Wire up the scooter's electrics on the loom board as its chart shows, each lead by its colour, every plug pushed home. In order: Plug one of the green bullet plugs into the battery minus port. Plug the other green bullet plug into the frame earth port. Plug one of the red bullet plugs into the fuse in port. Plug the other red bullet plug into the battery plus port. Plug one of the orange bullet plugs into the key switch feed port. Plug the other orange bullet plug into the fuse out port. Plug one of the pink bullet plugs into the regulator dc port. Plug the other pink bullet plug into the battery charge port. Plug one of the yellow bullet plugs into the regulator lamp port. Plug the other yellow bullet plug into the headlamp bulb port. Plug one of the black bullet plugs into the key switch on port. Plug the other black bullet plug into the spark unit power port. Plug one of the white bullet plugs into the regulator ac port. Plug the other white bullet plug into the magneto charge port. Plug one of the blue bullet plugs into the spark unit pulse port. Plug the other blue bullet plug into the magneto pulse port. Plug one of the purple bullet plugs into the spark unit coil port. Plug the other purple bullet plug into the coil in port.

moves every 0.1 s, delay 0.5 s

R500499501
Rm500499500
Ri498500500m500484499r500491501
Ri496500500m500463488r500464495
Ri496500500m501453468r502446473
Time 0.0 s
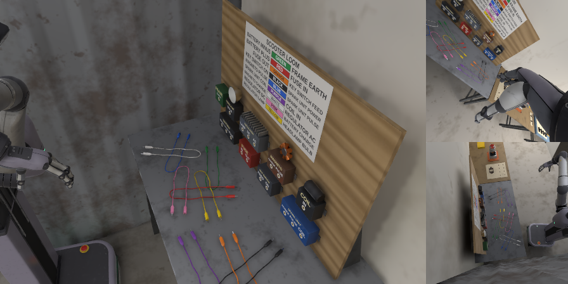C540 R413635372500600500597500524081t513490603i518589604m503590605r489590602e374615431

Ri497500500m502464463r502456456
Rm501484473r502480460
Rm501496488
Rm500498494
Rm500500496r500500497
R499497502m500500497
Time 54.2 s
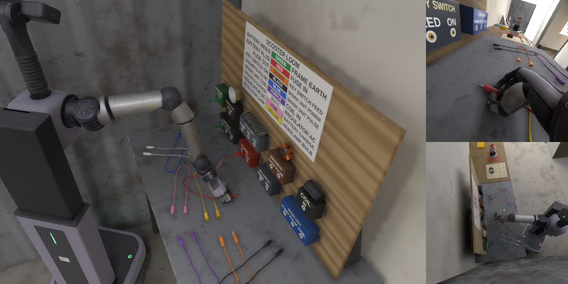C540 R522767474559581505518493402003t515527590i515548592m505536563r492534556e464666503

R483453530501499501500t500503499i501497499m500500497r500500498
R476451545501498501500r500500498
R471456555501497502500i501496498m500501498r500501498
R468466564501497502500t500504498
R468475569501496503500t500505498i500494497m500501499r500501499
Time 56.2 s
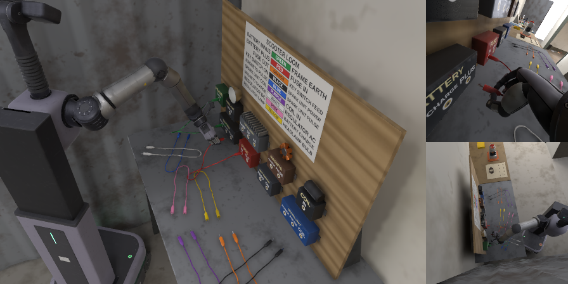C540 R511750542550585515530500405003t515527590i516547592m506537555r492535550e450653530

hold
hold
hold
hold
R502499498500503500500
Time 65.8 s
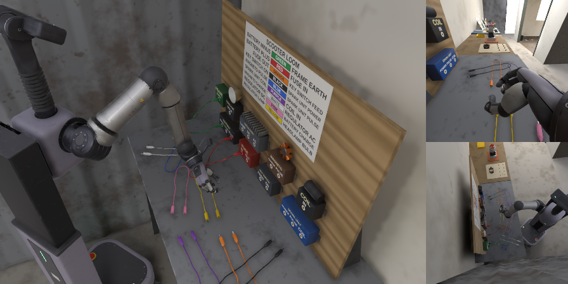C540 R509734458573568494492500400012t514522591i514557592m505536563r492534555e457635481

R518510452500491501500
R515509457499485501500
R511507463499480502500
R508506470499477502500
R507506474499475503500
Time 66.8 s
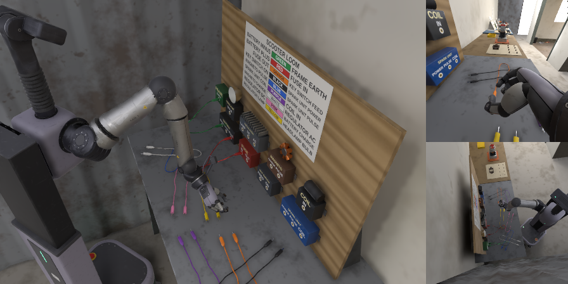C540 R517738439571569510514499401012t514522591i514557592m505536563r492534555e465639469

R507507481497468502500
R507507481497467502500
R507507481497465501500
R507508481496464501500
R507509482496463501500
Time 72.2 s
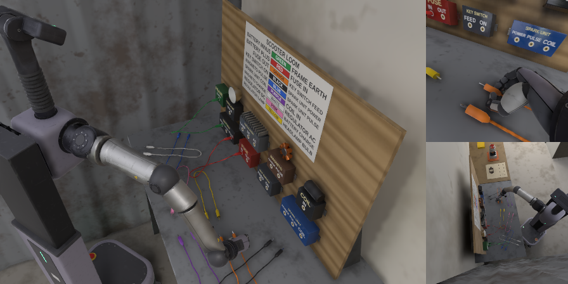C540 R524767424488581558595493530003t515527590i515548593m505536563r492534555e468678415

R499490502r500500498
R498481505500502500500m500500497
R497470510501507501500r500501498
R496462516503515501500
R494460521507523502500
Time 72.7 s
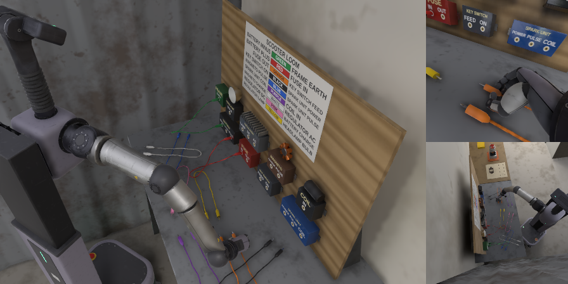C540 R524767424488581558595493530002t515527590i516547592m505536559r492534552e468678416

R493463525512529502500e504456530
R492470528517532502500
R493477531520533500500
R493483534521533499500
R495487537518532497500
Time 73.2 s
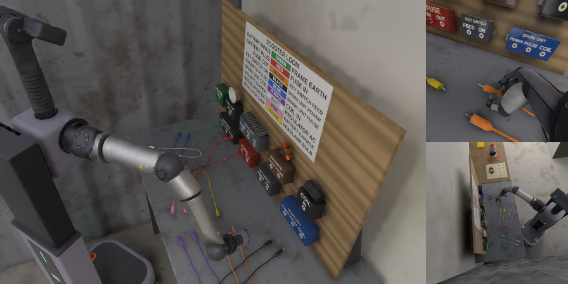C540 R523758427492580560597494522002t514527590i515547592m505536556r492534550e473666427

R496490538513532498500
R497493537507531499500
R498495535501529502500
R499496533497527504500
R500497531493524507500
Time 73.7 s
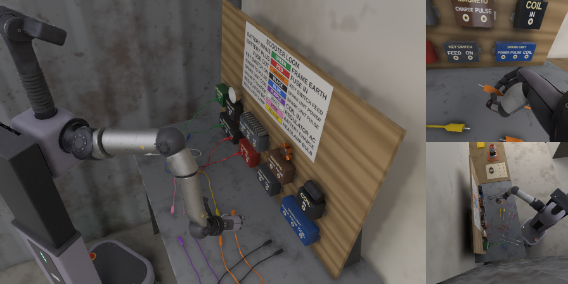C540 R522747441523562575597495474002t514527590i515547592m505536556r492535550e472655432

R502498529492522508500
R503499527491521510500
R504500526491520511500
R505500525491519512500
R507501525492518512500
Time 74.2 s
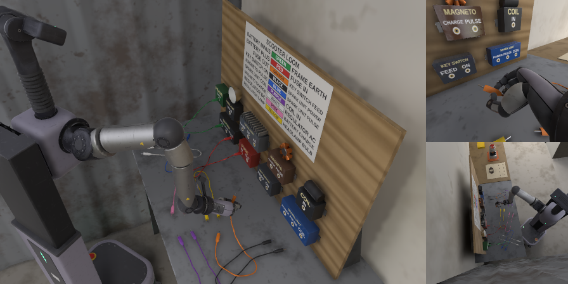C540 R523745452548559565582496443002t514527590i515547592m505536556r492535550e471649436

R508501524492518511500e498496541
R509502524494518511500
R511503524495518510500
R515504525496518509500
R519505527497518508500
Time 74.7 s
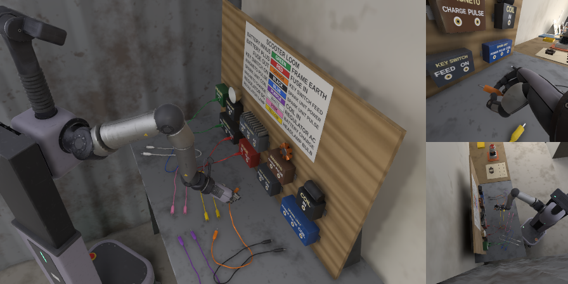C540 R525745463554574541562498422002t514527590i515547592m505536556r492535550e471645449

R523506526499517506500
R526508525500514505500
R523507518501510503500t501504499i501496498m500501500
R515504511t501503499
hold
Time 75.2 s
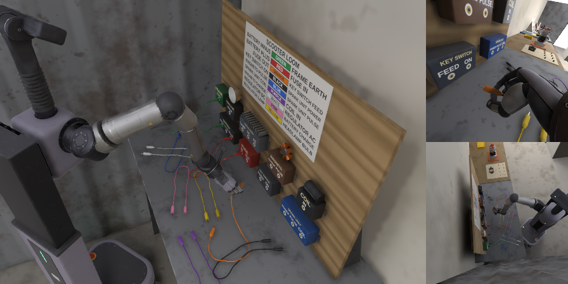C540 R530747470552582524545498410002t514527590i515547592m505536556r492535550e470646464

hold
hold
hold
hold
hold
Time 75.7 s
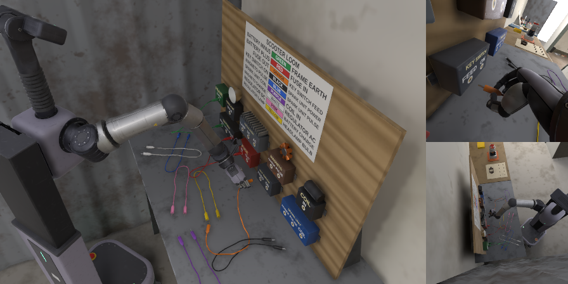C540 R539750478550585516530500405003t514527590i516547592m505537556r492535550e472654469

hold
R499499499
hold
hold
R499499499
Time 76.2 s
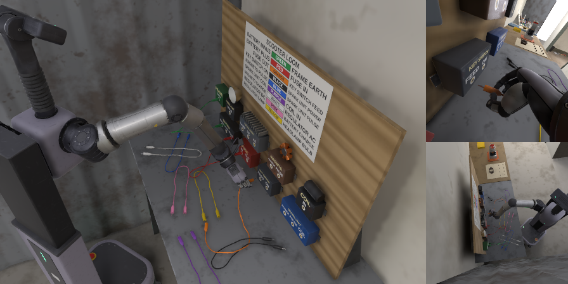C540 R539750478550585516530500405003t514527590i516547592m505537556r492535550e472654469

hold
hold
hold
hold
hold
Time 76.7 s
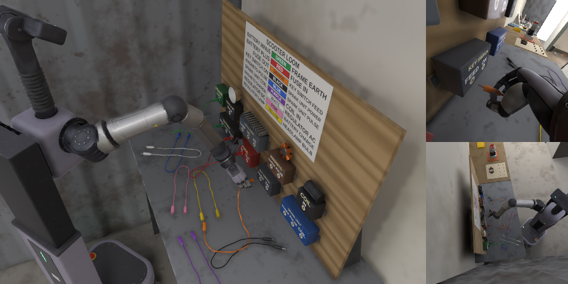C540 R539750478550585516530500405003t514527590i516547592m505537556r492535550e472654469

hold
hold
hold
hold
hold
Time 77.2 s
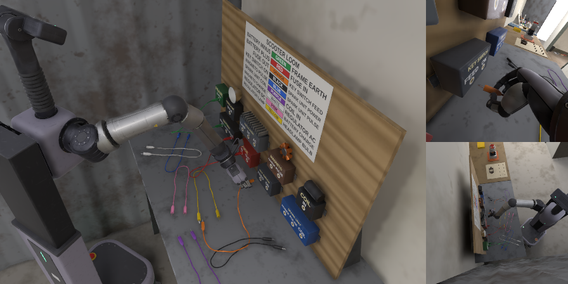C540 R539750477550585516530500405003t514527590i516547592m505537556r492535550e472654469

hold
hold
hold
hold
hold
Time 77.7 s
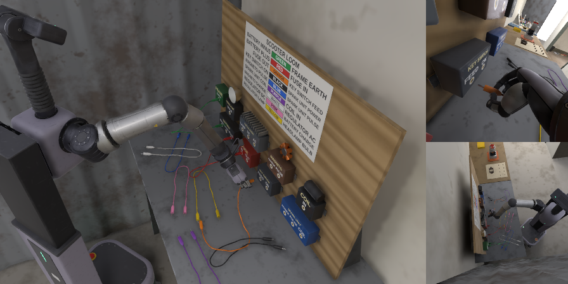C540 R539750477550585516530500405003t514527590i516547592m505537556r492535550e472654469

hold
hold
hold
hold
hold
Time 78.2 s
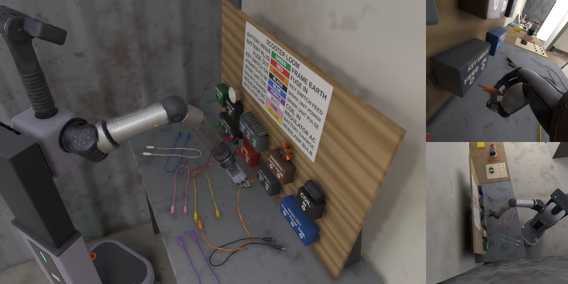C540 R539750477550585516530500405003t514527590i516547592m505537556r492535550e472654469

hold
hold
hold
hold
hold
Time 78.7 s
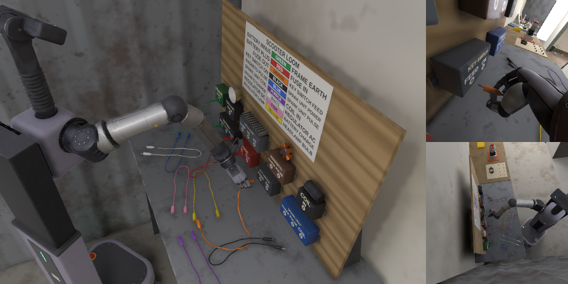C540 R539750477550585516530500405003t514527590i516547592m505537556r492535550e472654469

hold
R502499500499502500500
R505499499499504501500
R508499500
R508499501
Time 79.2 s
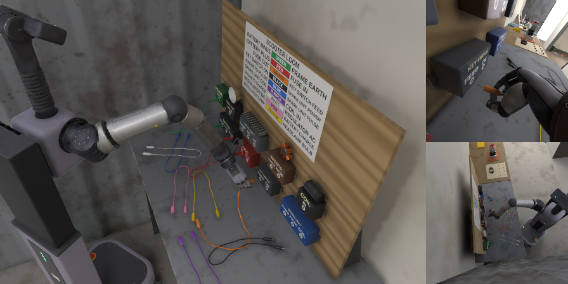C540 R539750477550585516530500405003t514527590i516547592m505537556r492535550e472654469

R507499503
R505499503
R504499503
R504498502
R504498502501500499500
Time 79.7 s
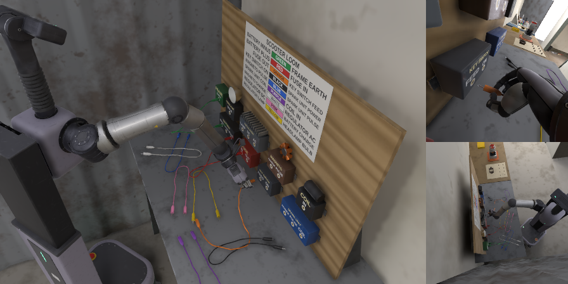C540 R541750477550585514527499404003t514527590i516547592m505537556r492535550e472656469

R503498503501499498500
hold
hold
R501499501t502504499
Rm500500499r500501499
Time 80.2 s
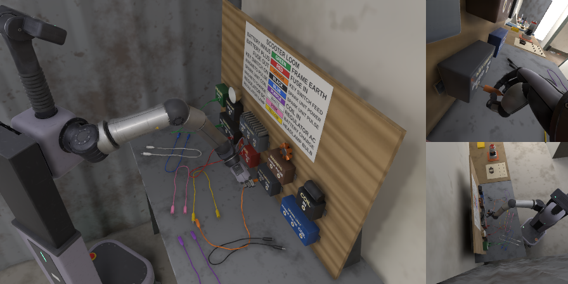C540 R543750478550585513527499404003t514527590i516547592m505537556r492535550e472657469

Rt502505498i501495497
Rt502506498i501494497m500500498r500501498
hold
Ri501493496m500501498
R500499501500500499500t502509496i501491495m500500499
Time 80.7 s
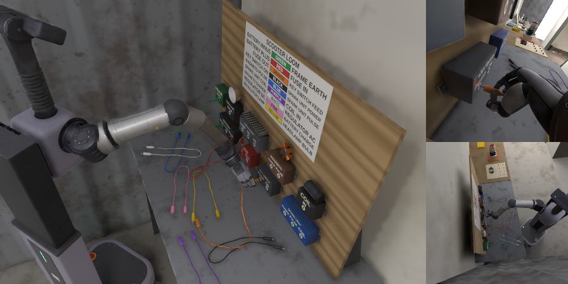C540 R544750479551585515527500404003t514527590i516547592m505537556r492535550e472657470

R500499501502500493500t503516491i503485489m500500501
R500499501503500486500t504524485i505479483m500500501
R500500500505500481500t504524484i506478482
R500500501506500479500m500500499
R502499502505500484500t505524484
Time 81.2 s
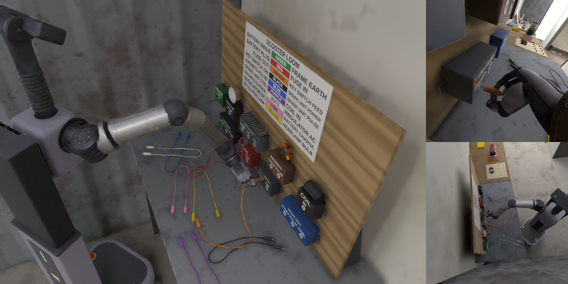C540 R544750479551584515528500404002t515527590i515547592m505538553r492536548e472657470

R504499504t505525483i506477481
R506498505502500495500
R507499506
R507498506
R509498507
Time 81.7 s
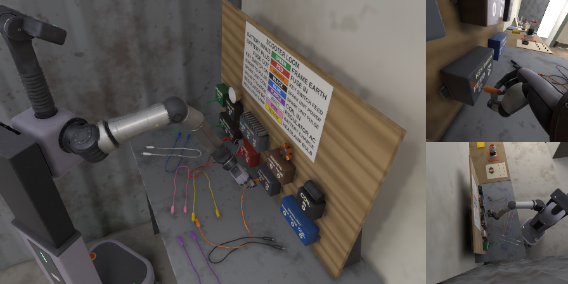C540 R544750479567571519527499404001t513528590i515546592m505538553r492536548e471659474

R510499508
R511499509i506476480r500501499
R509500508
hold
hold
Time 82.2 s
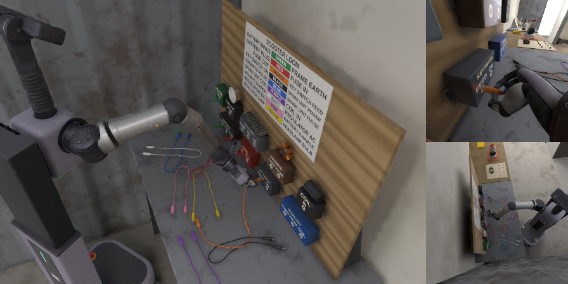C540 R546750480570568520527500404000t512529590i515547593m505537553r492536548e471660475

hold
hold
R503499503
R500499499
R498499497
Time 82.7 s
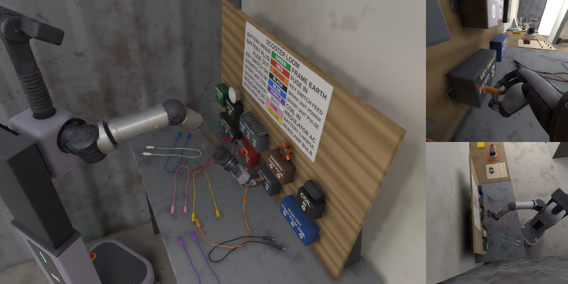C540 R547750480570568519527500404000t511529590i515547593m505537553r492537547e471662476

R497499497
hold
R498499498
Rt505522486i505478483m500501499
Rt504518490i504482487m500501498r499500499
Rt504515492i504485490
Rt504517490i504483488
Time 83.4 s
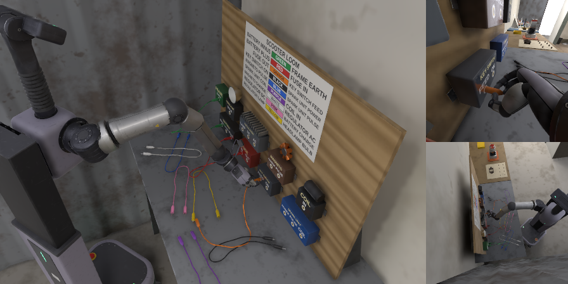C540 R547750480570568520528500404000t512529590i515547593m505537553r492537547e471660475

Rt505520488i505481486m500500501r500500501
Rt505521487i505481485
Rt503516491i503487490m500499503r501499503
Rt502504498i500500496m500497504r501497505
Rt502495500i499510499m500498508r501497507
Rt502493500i499511499m500500505r500499507
Rt501493501i499511500m500500504r500500506
Rt500496499i499504500m500501504r499500505
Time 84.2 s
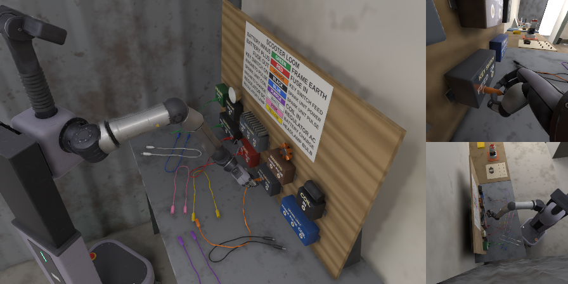C540 R547750480570568520527500404002t513528591i515546593m505538552r491537547e471660475

Rt500500499
R498498500
R493494497t500501500i500499500
R485488494500498500500m500500502r500501500
R474481487500493500500r500501499e493468494
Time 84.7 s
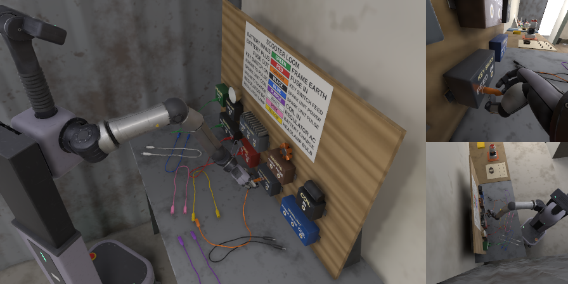C540 R546750479570568520527500404013t515521591i514558591m505536560r492534556e471660475

R465477480500487499500m499500500e491459487
R461478475500482498500m500500499r500500498e493462479
R461482473501480496500
R464488472503479495500
R467492474505478493500
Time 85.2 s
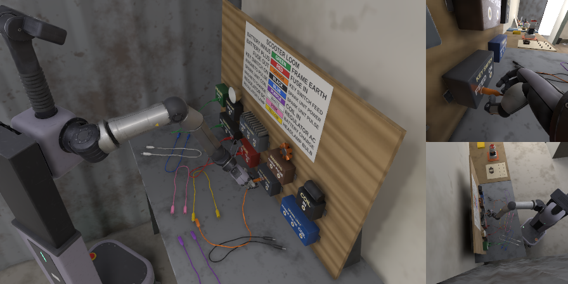C540 R544748478570568520528500404013t514522590i514557591m505537563r491534558e470656474

R468495475507477492500
R469497475508477491500
R469499474509476491500
R469501473509475492500
R468502471508472494500
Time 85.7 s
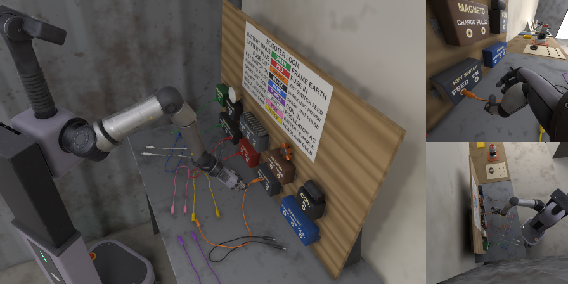C540 R531741469566565537549499413012t514522590i514557591m505536562r491534556e469644464

R467503469506470496500
R465505467501468500500
R465506466495466503500
R466508466487465505500
R468509468481465506500
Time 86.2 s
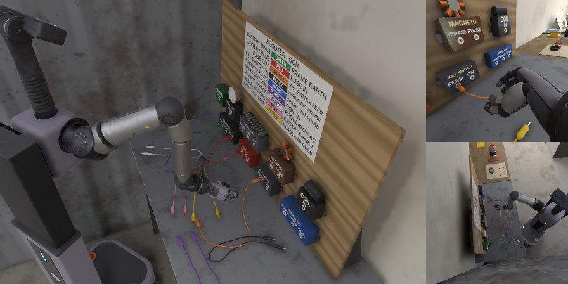C540 R518740458556552565576499435012t514522590i514557591m505536562r491534556e472646449

R470510470476466506500
R472512473473467505500
R473516475473467502500
R475520478475467500500
R478524483480470498500
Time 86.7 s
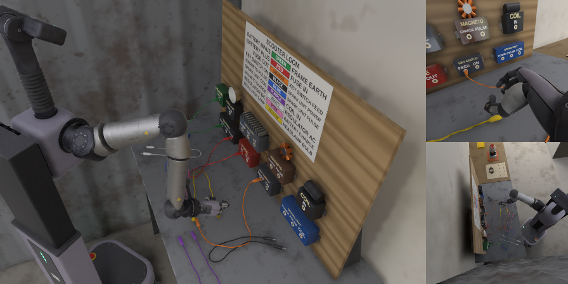C540 R506742447527556578595499469012t514522590i514557591m505536562r491534556e474652446

R483526488486474498500
R489521494492483498500
R494512497496490499500
hold
hold
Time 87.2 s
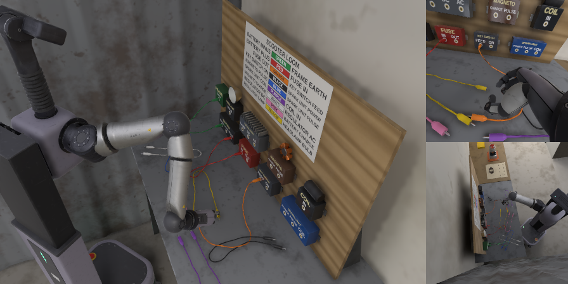C540 R495749436493580559599499513012t514522590i514557591m505536562r491534556e475658450

hold
hold
hold
hold
R500500502
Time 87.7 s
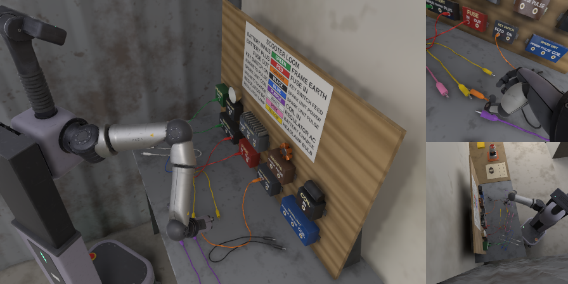C540 R491755433484586549595500532012t514522590i514557591m505536562r491534556e476662449

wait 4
Re499497495
Re498492488
Re496486479
Re494482473
Re492481469
Re490481467
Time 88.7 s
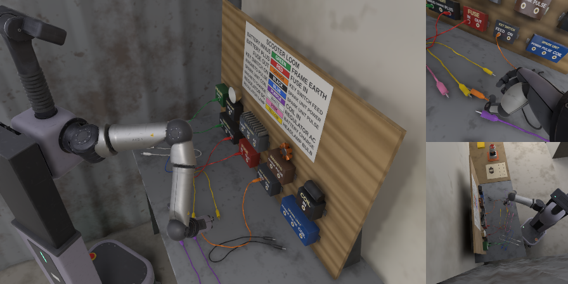C540 R491756434484586549595500532012t514522590i514557591m505536562r491534556e476662448

Re490484470
Re489486470
Re488488470
R499500501e488489472
Re487491472
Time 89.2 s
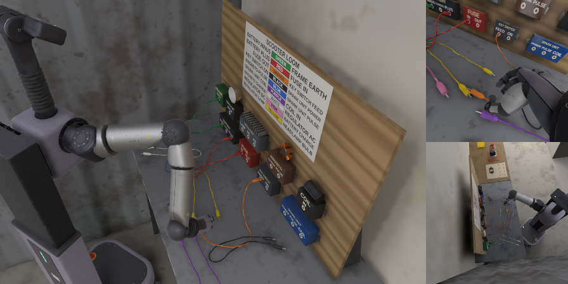C540 R491755434484586549595500532012t514522590i514557591m505536562r491534556e474656439

Re488493475
hold
hold
hold
hold
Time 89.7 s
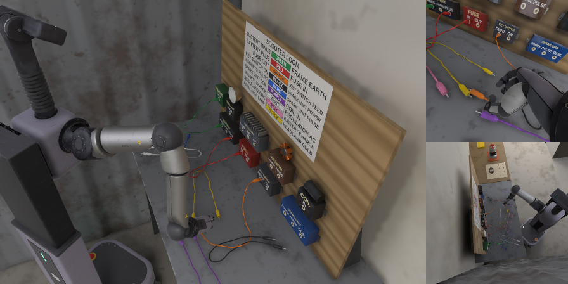C540 R491756434484586549595500532012t514522590i514557591m505536562r491534556e469651428

hold
R496511511e504509502
R493523520e508518504
R492530523e510525504
R493529518e509525503
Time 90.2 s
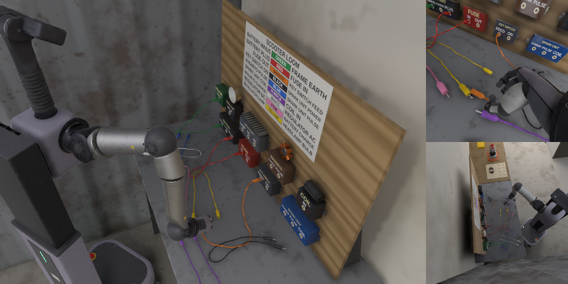C540 R491756434484586549595500532012t514522590i514557591m505536562r491534556e467650424

R496523511500500500500e506521500
R497516505e504515500
hold
R499504501
hold
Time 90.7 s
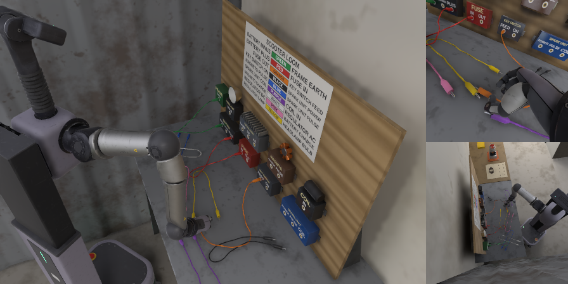C540 R489764440484586549595500532012t514522590i514557591m505536562r491534556e470656425

hold
hold
Rt500505500i501496500
hold
Ri501496500
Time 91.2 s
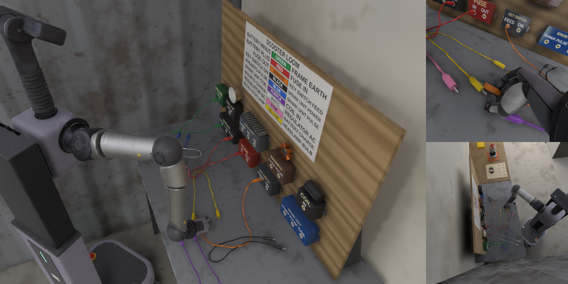C540 R489767440484586549595500532012t515522590i514557591m505536562r491534556e471659425

Ri500496500
Ri500496500
Rt499502500i500496500
Rt499502500i500496500
Rt499503500i500496500
Rt499500500i500498500
Rt500504498i501496498m500500498r500500498
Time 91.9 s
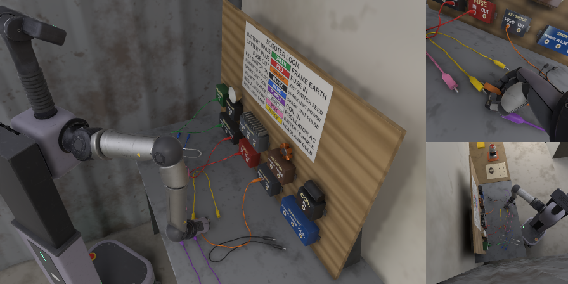C540 R489767440484586549595500532005t515526590i515551591m505536562r491534556e471659425

Rt500507497i501493496m500500497
Rr500500498
R499495501m500500497r500500498
R500485503500501500500r500500498
R502472509500506500500t500505498i501495498m500500497r500500498
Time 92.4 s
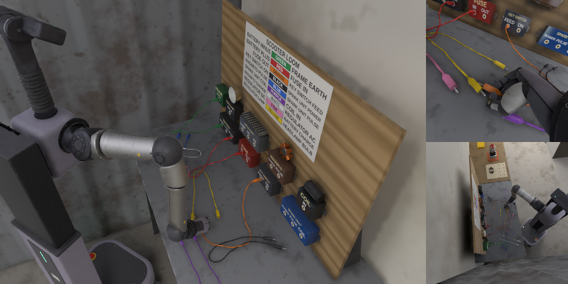C540 R489767440484586549595500532003t515527590i515548592m505536562r491534555e471659425

R505459519500516500500t500503499i500497499r500500498
R506456529500524500500t500502499m500500497r500500498
R507460535499529500500m500501499r500501498e492457535
R508469537499530500500t501503499e492465533
R509477536499529500500t501504498i501496498m500501500r500501499
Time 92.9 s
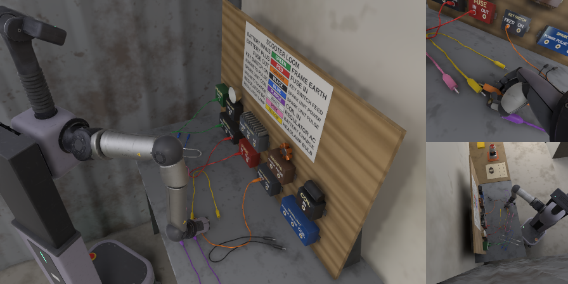C540 R489765441484586549595500532001t514528590i515548591m505537558r491534552e471656427

R509483535499528500500t501505498i501495498m500500499r500501499
R509487534499526500500t500506498m500500498r500501498
R509490534499525500500t500503499i500497498
R510492534500524500500m499500500r500499500
R511494534500524500500i501497498m500500501
